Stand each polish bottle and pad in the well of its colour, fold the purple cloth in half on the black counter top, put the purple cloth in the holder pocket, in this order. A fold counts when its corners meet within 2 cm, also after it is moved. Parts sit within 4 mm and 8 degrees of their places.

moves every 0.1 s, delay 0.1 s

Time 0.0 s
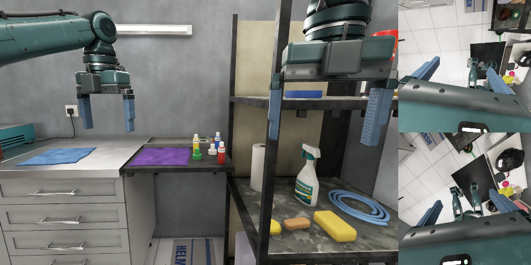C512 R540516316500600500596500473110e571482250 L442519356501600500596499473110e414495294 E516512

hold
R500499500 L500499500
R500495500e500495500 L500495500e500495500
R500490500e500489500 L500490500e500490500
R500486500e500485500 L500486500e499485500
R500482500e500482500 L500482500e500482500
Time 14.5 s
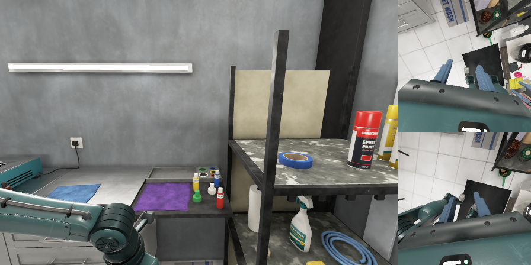C512 R519641279469591529586514548042e570625205 L467607332512597523589500454056e391533302 E516512

hold
L500500500
hold
Re511498505
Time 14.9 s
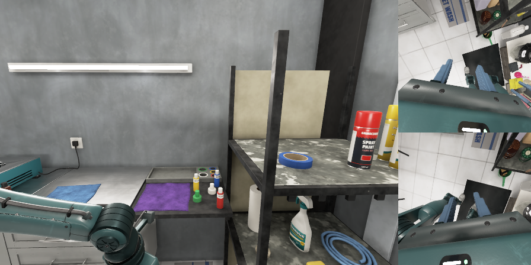C512 R519641279469591529586514548042e570625205 L467608332512597523589500454056e390533302 E516512

Re515497507
hold
hold
hold
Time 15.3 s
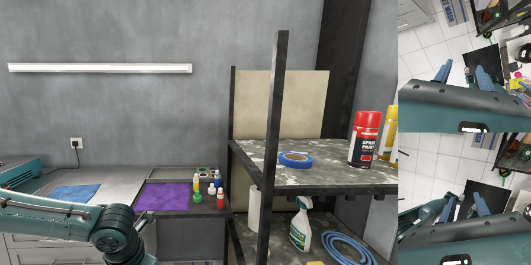C512 R519642279469591529586514549042e574625207 L467608332512597523589500454056e390533302 E516512

B501501499
B504504498
B507508496
B511512494
B514515492
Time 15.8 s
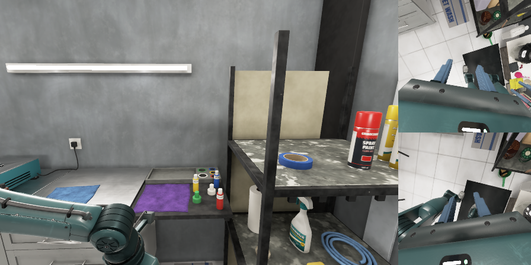C512 R519642279469591529586514548042e573625207 L466608332512597523589500454056e390533302 E516512

B517518491
B520521489
B523525487
B526527486
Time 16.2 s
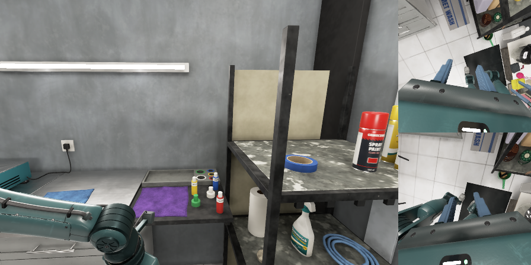C512 R519641279469591529586514548042e573625207 L467608332512597523589500454056e390533302 E516512

B528529485
B530532484
B532534483
B534535482
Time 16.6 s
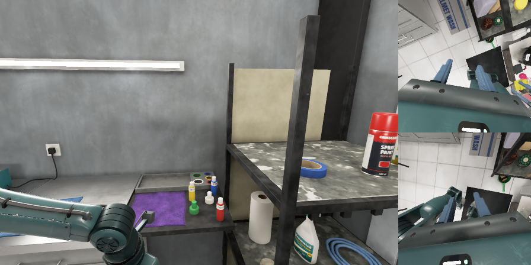C512 R519642279469591529586514548042e573625207 L466608332512597523589500454056e390533302 E516512

B535535481
B535536480
B535537480
B535538481
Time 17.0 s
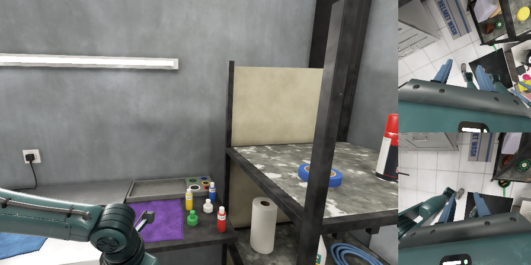C512 R519642279469591529586514548042e572625209 L467608332512597523589500454056e390533305 E516512

B535537481
B535536481
B534535481
B533534482
